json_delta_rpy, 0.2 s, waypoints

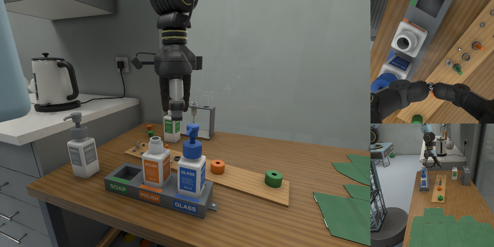R 560 -10 199, 1 0 -100, 91 42 1, 4, tips 0 -17 158, 30 106 171, 0 11 160, -30 104 173. Base. Camera 130 -193 339, 89 33 -32, 35 -94 0

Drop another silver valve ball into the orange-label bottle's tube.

{"arm": {"position": {"x": -47.8, "y": 21.7, "z": -8.7}, "rotation": {"roll": 0.3, "pitch": 0.7, "yaw": 0.5}, "grip": 0.00, "thumb": {"thumb_x": 0.0, "thumb_y": 2.9, "thumb_z": -1.2}, "index": {"index_x": 0.0, "index_y": -0.1, "index_z": 0.1}, "middle": {"middle_x": 0.0, "middle_y": -4.0, "middle_z": -3.1}, "ring": {"ring_x": 0.0, "ring_y": 5.8, "ring_z": -4.4}}, "base": {"forward": 0.1, "left": 0.0, "turn_left": 0.0}}
